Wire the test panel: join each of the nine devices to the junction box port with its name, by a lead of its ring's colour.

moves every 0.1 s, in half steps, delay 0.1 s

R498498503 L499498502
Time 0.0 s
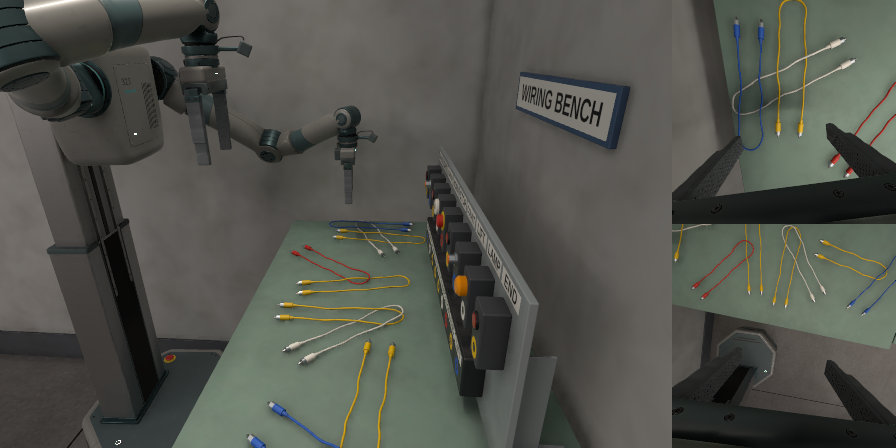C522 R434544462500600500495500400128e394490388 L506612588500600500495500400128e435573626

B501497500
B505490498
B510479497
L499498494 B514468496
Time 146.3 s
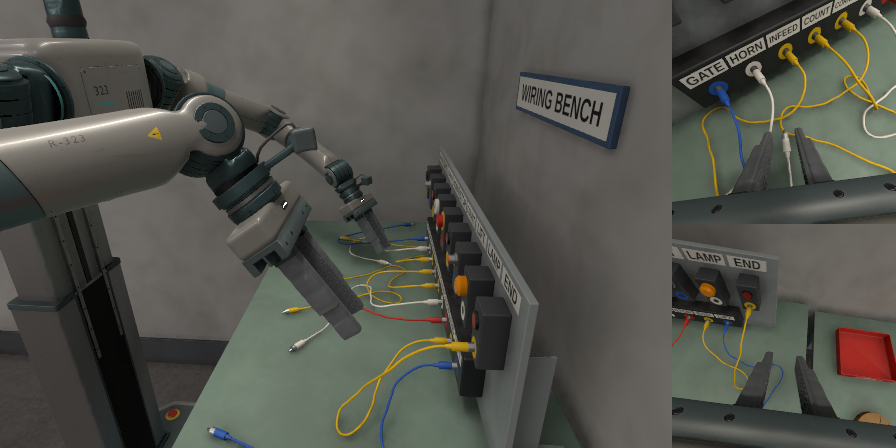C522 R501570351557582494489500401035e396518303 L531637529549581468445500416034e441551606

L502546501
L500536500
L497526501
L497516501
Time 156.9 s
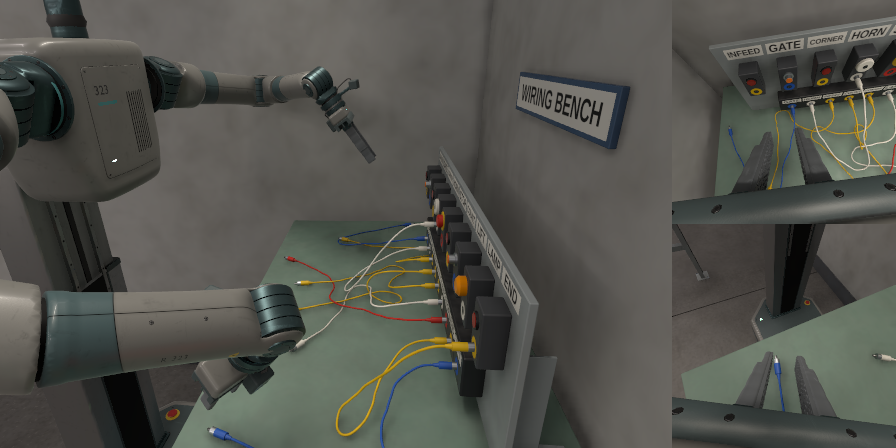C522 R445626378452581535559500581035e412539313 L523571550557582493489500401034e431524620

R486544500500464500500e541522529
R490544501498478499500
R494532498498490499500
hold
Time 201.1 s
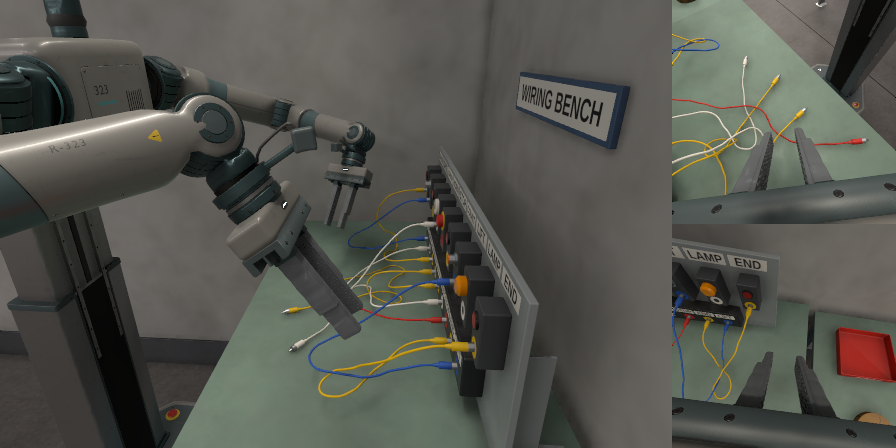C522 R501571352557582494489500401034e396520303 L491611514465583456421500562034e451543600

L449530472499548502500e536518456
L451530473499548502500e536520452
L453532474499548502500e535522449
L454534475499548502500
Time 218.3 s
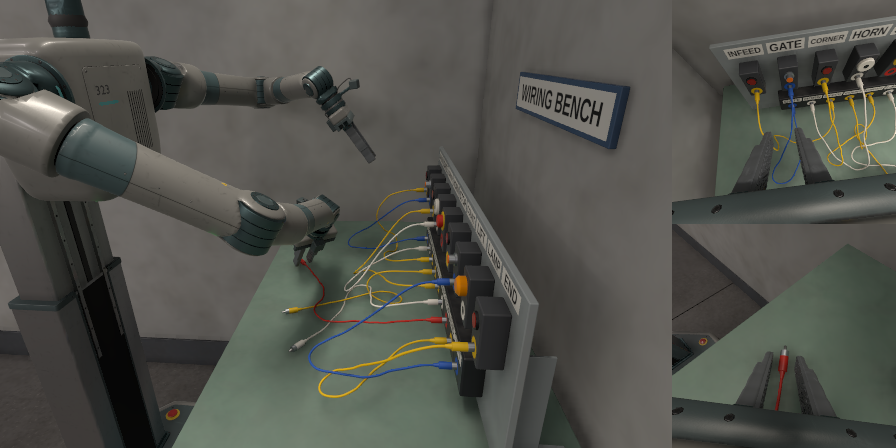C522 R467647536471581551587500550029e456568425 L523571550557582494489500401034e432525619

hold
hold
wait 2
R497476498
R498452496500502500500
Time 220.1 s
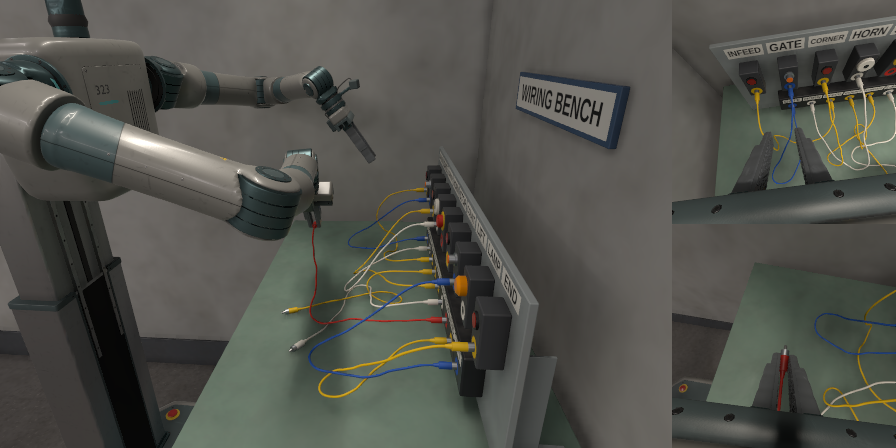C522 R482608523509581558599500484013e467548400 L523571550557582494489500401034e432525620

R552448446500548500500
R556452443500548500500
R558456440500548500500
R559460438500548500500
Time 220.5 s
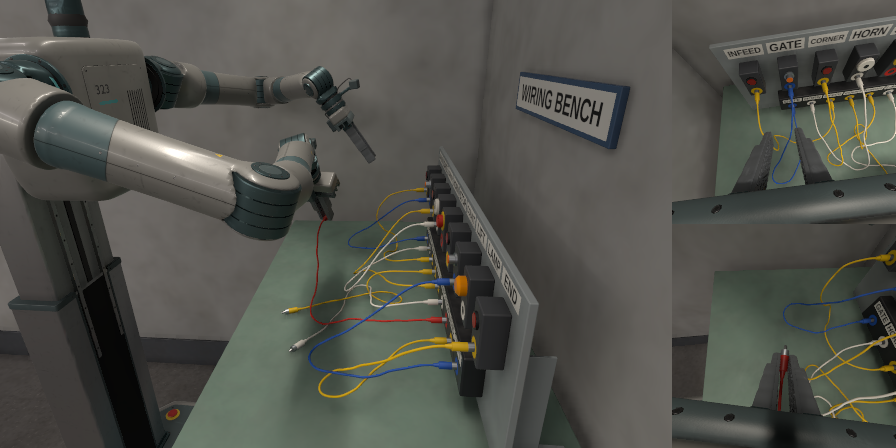C522 R492600514525581553590500457013e468546393 L523571550557582494489500401034e432525620

R560464437500546500500
R560468437500546500500
R561472435500546500500
R564476434500548500500
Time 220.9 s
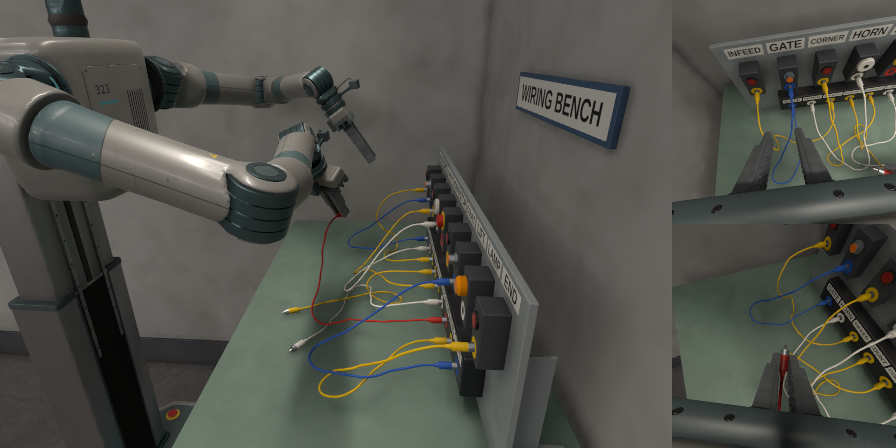C522 R503594503538581544575501434013e467545389 L523571550557582494489500401034e432525620

R564480434498548499500e501494491
R566484435499548497500e502492497
R566488435499548497500
R566490435500548500500
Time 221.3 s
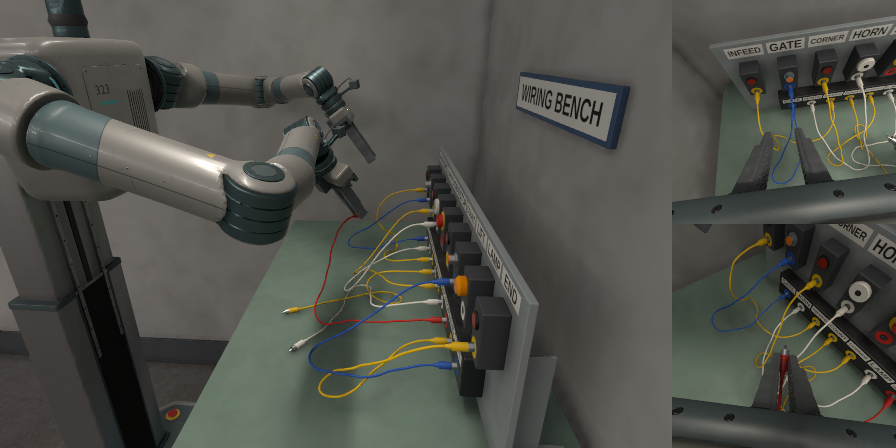C522 R514592492550581531553500415013e467544387 L523571550557582494489500401034e431525620

R567494434500548500500
R566498435500548500500
R567504437498548499500
R568508439498546499500e505500522
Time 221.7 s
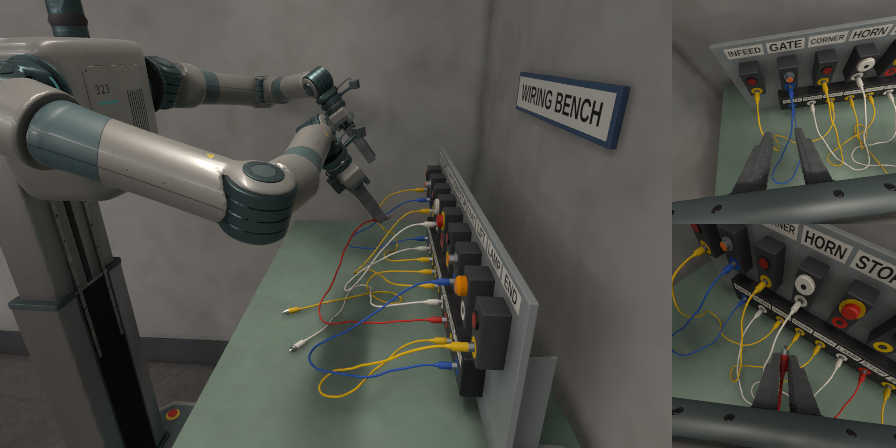C522 R526592481556581516527500404013e467545388 L523571550557582494489500401034e431525620

R568512444498546499500e504500527
R568516447499546497500e504502534
R567522453501544498500e504506538
R561526461501538498500
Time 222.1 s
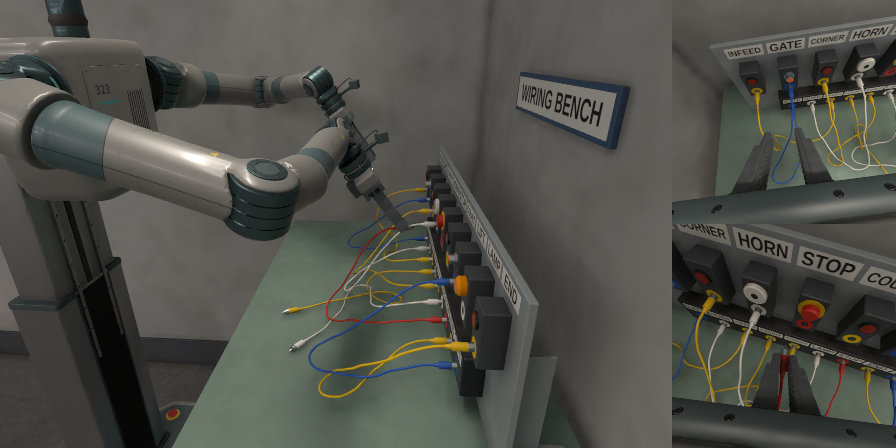C522 R539595472558581500500500400013e468545393 L523571550557582494489500401034e431525620

R552528472500526500500
R541524481
R524514489
hold
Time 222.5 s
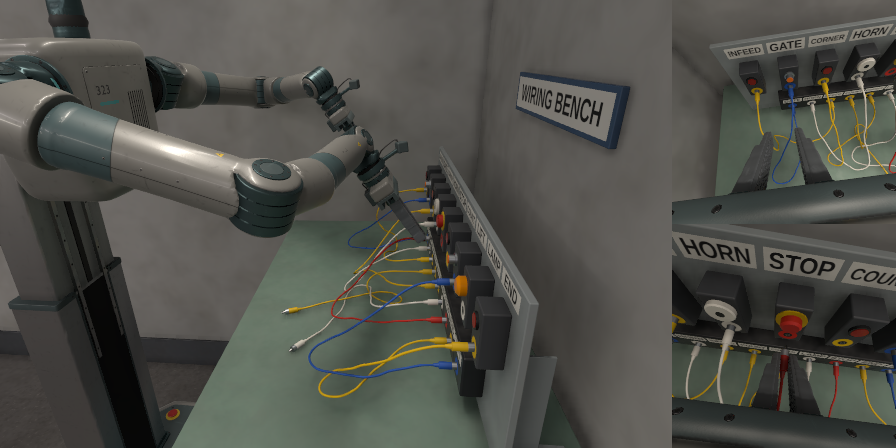C522 R547599469558581493488500401013e468546398 L524571550557582494489500401034e432525620

hold
hold
R498498499
hold
R504498498
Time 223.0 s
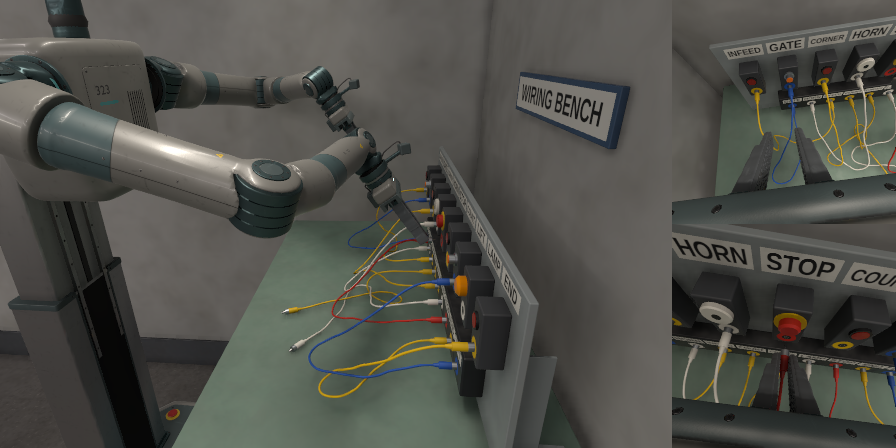C522 R547600469558581493489500401013e468546398 L523571550557582494489500401034e432525620

R514496497
R521496497
R524496496
R524496496
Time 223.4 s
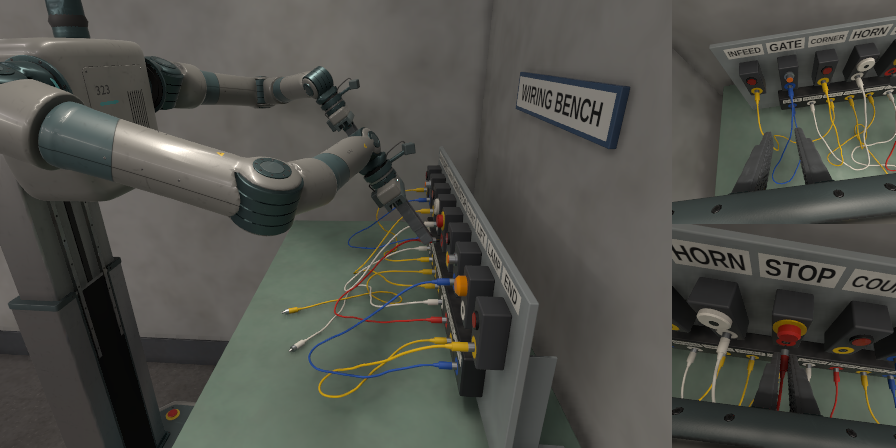C522 R551600469558581493489500401013e468546399 L523571550557582494489500401034e432525620

R525496495
R527496496
R529498495
R527498496501500496500
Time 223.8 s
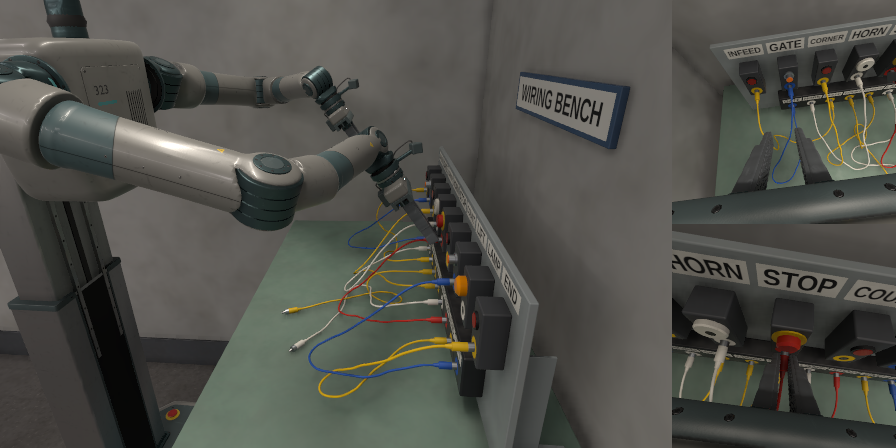C522 R553599468556582493489499401013e469545401 L523570550557582494489500401034e432525620

R525498495
hold
hold
R509498497
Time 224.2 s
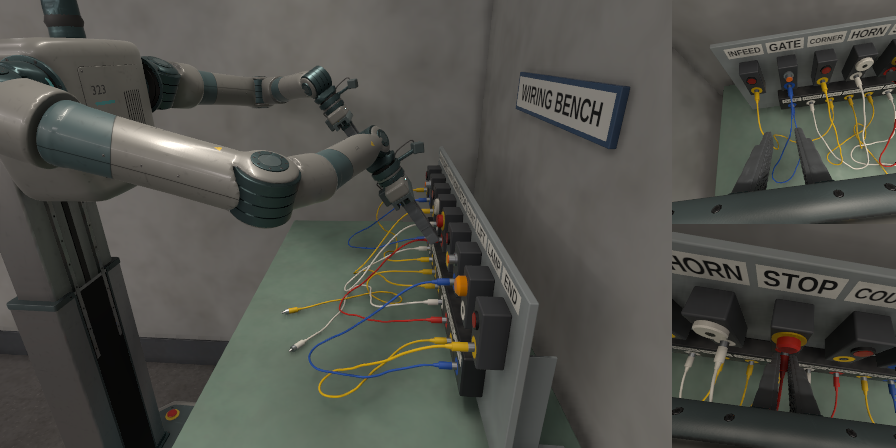C522 R553599468556583493489499401013e469545402 L523570550557582494489500401034e432525619

R498498499
R496498499
R496498499
Re499498497
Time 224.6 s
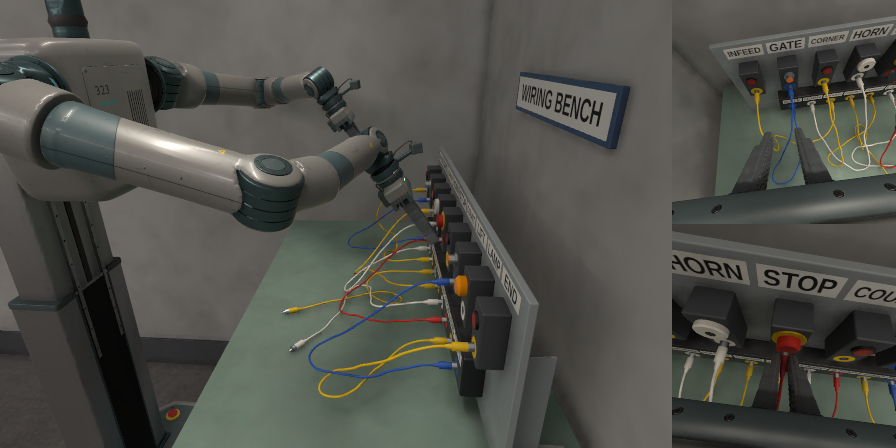C522 R553600468558581493488499401013e469545401 L524571550557582494489500401034e432525619

hold
hold
hold
R497496498500498500522
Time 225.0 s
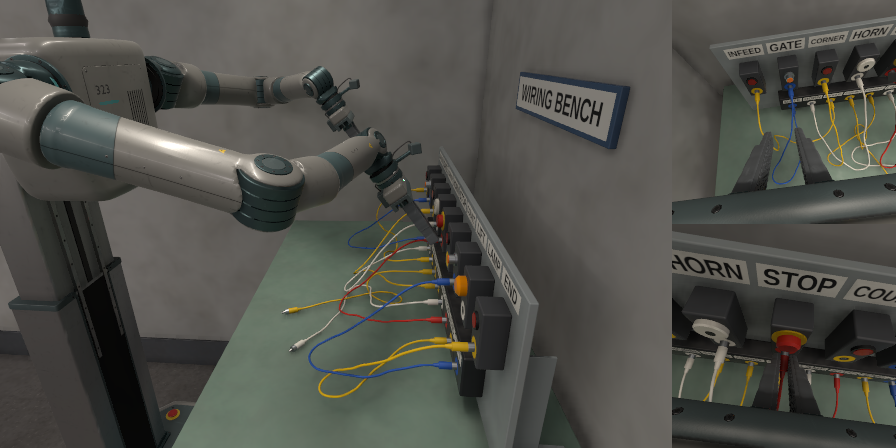C522 R553600468558581493488500401013e469545400 L524571550557582494489500401034e432525620

hold
hold
R497498498
R487488491 L492502483500502500500
R471468479 L482512455500506500500
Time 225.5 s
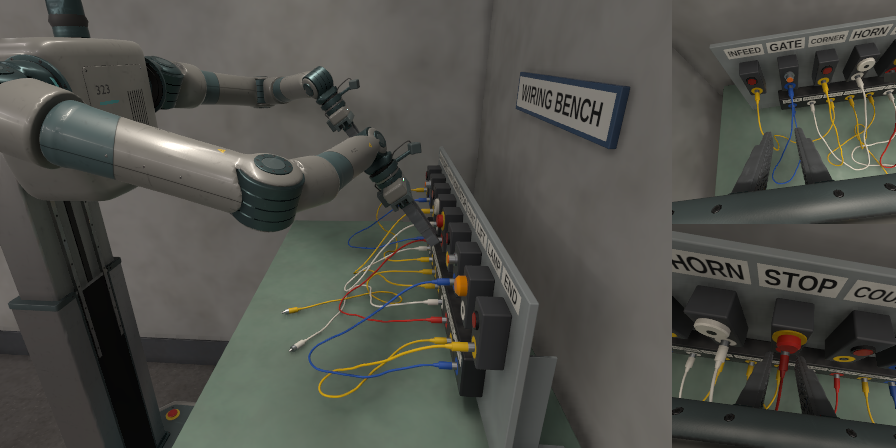C522 R553599468558581494489500401035e469545399 L523571550557582494489500401034e432525620

R453450455 L470522428500516500500
R440442427 L465526411501530498500
R433446404e486484393 L462526404501540498500
R433452390e478482383 L461528403500546500500e518516488
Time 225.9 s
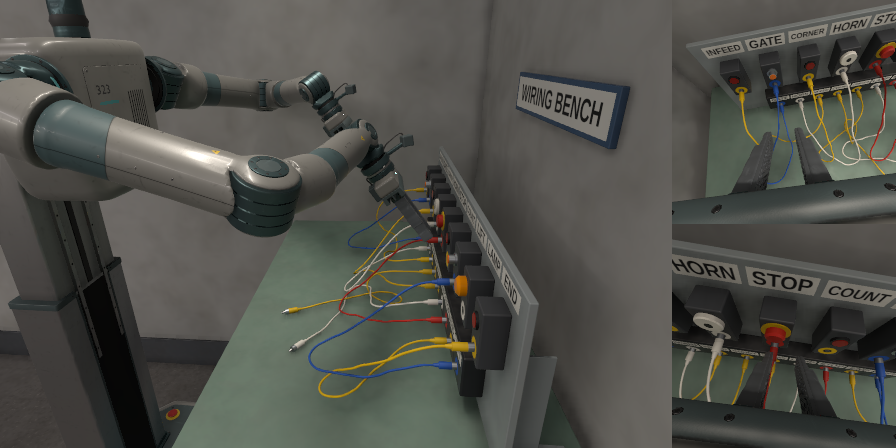C522 R545592460558581494489500401035e467543385 L519575539556582487478500402034e435529617

R438458383e472484382 L460530404500548500500e517514485
R440462380e464484383 L460532404500550500500
R442466376 L460532404498550499500
R445468376 L460532404498548499500
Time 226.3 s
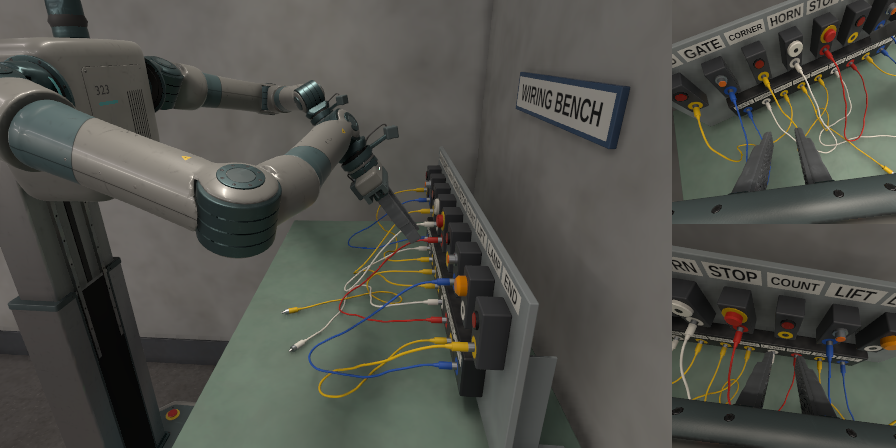C522 R535585441559581494490500401035e461540364 L513580522550582472451500413034e438532614

R446472374 L457532405498548499500
R446474374501502503500e438482390 L458532406500548500500
R447474372e431478390 L458532406500548500500
R447476372e424476393 L457534408500548500500
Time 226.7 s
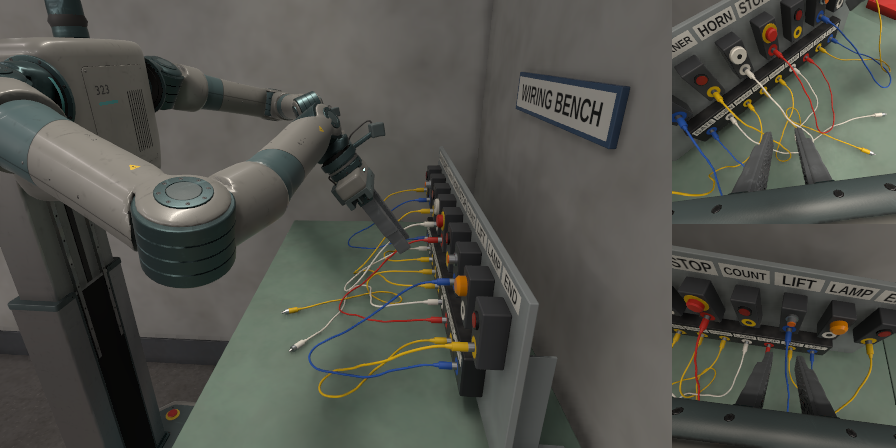C522 R526580419558581494489500401035e451538345 L506586506540582459428500430034e443537610

R450478372e416476395 L457534408500550500500
R450478372 L456534410500550500500
R450478372 L458536411498548499500
R449480374499500502500 L457536412498548499500
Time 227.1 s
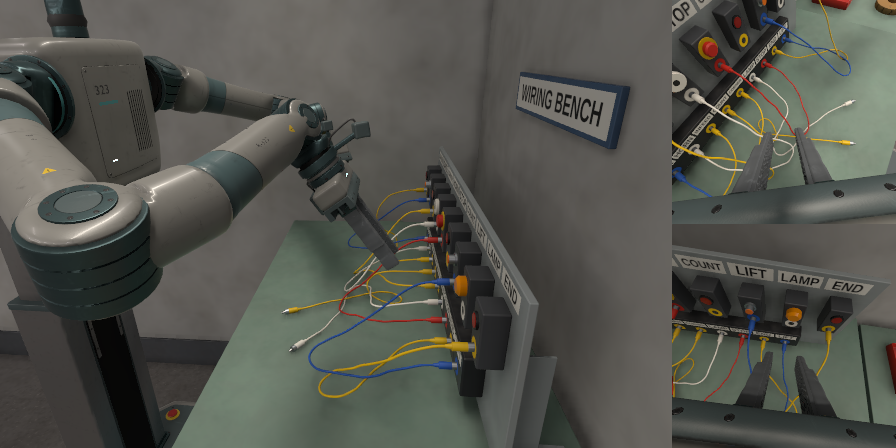C522 R518576397558581494489500401035e435534326 L499593490527582449411500454034e450542602

R450480375 L457538412500548500500
R453482374 L456538414500548500500
R453482374e388462430 L457540415499548502500
R451484373 L458542418499548502500
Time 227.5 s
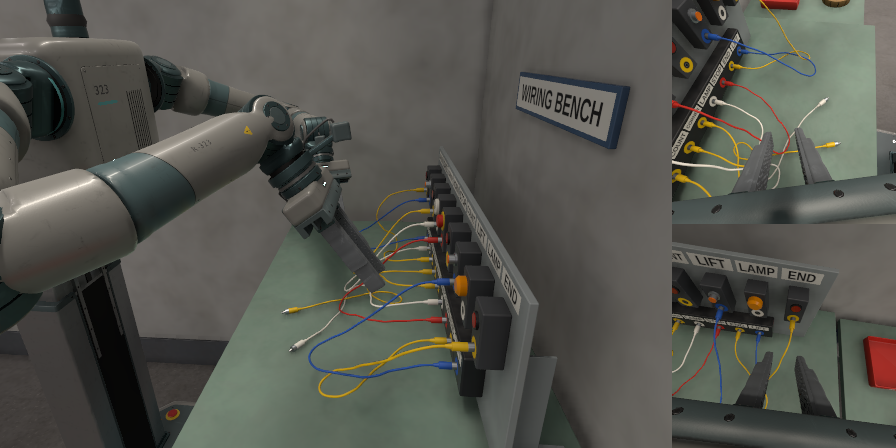C522 R510573376557582494489500401035e416529313 L492600475511582443402500482034e458547592

R456482381 L457542420500548500500
R460486393 L457544420498548499500
R470488421 L457546422498548499500
R483492456 L459548423498548499500e539526414
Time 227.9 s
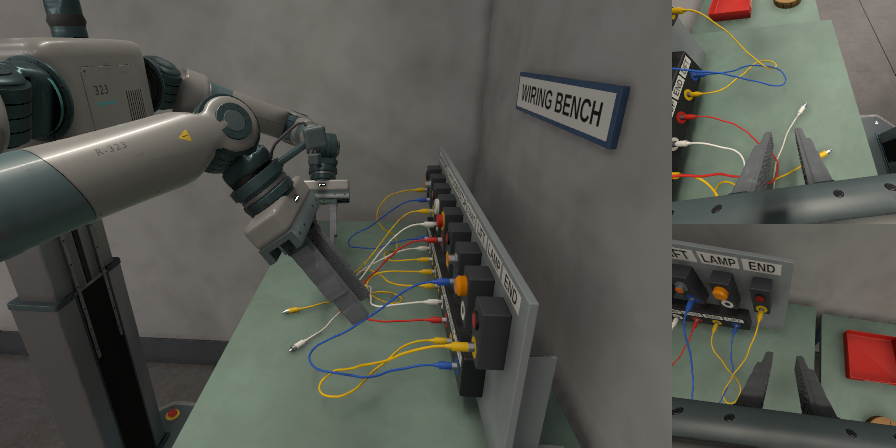C522 R503571355557582494489500401035e398523304 L485607461494581442401500511034e465553579

L460550426500548500500
R498498499 L461552427500548500500
L463556433500548500500
L462558434498548499500
